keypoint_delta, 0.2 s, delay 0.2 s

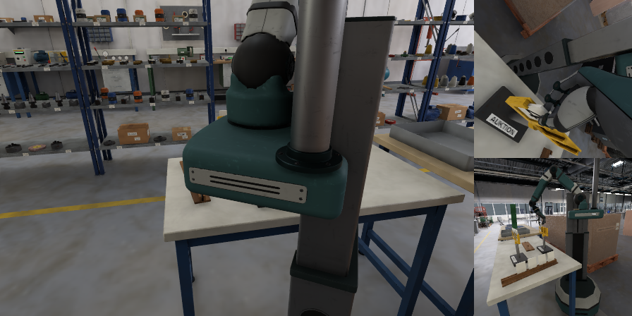R 218 285 923, -35 92 18, 9 23 -97, 0, tips 15 28 125, 23 42 117, 5 43 113. Base. Camera 552, 0 39 92, 100 1 0

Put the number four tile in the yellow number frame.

R500503499500501501500501501t500504498i498497498m500497498 B500500500
